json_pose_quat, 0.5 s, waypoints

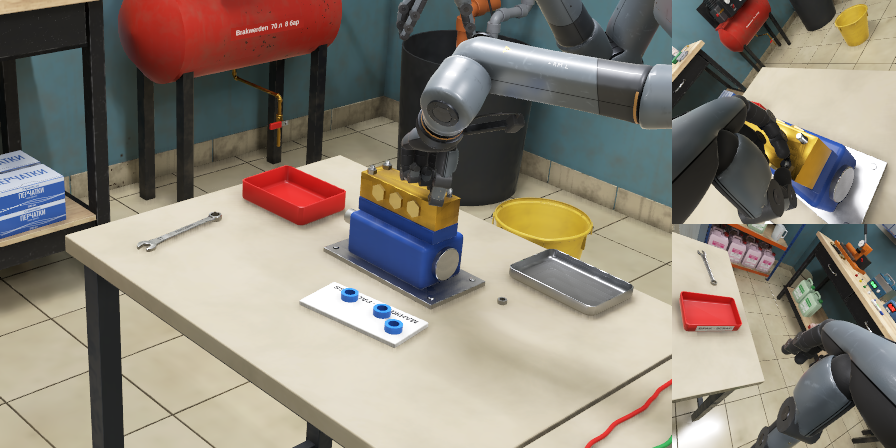R 480 -175 263, 0 0 -100, 100 0 0, 96, tips 17 -13 122, 29 106 123, 6 107 125, -18 107 121. L 503 276 142, 0 0 -100, -23 97 0, 2, tips 16 -33 107, 25 -57 108, 6 -44 72, -13 -40 64. Base. Camera 634 1745 787, 0 -90 -43, -100 -3 5
{"right": {"position": [0.480, -0.175, 0.263], "rotation": [0.000, -0.707, -0.707, 0.000], "gripper": 0.096, "thumb": [0.017, -0.013, 0.122], "index": [0.029, 0.106, 0.123], "middle": [0.006, 0.107, 0.125], "ring": [-0.018, 0.107, 0.121]}, "left": {"position": [0.503, 0.276, 0.142], "rotation": [0.002, 0.117, -0.993, -0.001], "gripper": 0.002, "thumb": [0.016, -0.033, 0.107], "index": [0.025, -0.057, 0.108], "middle": [0.006, -0.044, 0.072], "ring": [-0.013, -0.040, 0.064]}, "base": [0.000, 0.000, 0.000]}

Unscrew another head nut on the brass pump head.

{"left": {"position": [0.502, 0.280, 0.141], "rotation": [0.002, 0.560, -0.828, -0.002], "gripper": 0.000, "thumb": [0.020, -0.048, 0.099], "index": [0.024, -0.043, 0.100], "middle": [0.006, -0.044, 0.067], "ring": [-0.013, -0.041, 0.059]}}
